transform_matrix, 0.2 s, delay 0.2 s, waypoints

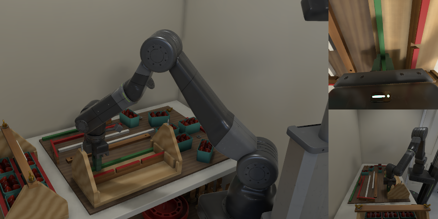R 412 434 42, 1 0 -100, -95 -30 -1, 12. Base. Camera -677 552 834, 85 -29 -45, -29 -95 5
matrix: 0.302 -0.953 0.007 0.412 -0.953 -0.302 0.001 0.434 0.001 -0.007 -1.000 0.042; gripper: 0.012
base: 0.000 0.000 0.000

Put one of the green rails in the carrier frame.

matrix: 0.301 -0.954 -0.006 0.412 -0.954 -0.301 0.000 0.434 -0.002 0.006 -1.000 0.043; gripper: 0.022
